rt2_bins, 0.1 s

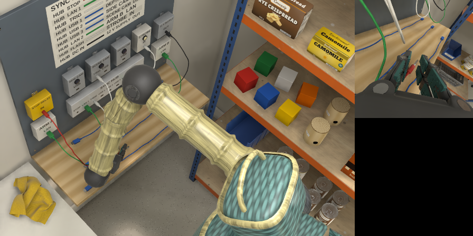R 704 -214 61, 29 -80 -52, -94 -34 0, 23. Base. Camera 41 466 1696, 30 -48 -82, -76 -65 11

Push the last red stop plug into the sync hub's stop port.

0 128 128 126 124 126 116 202 128 128 128
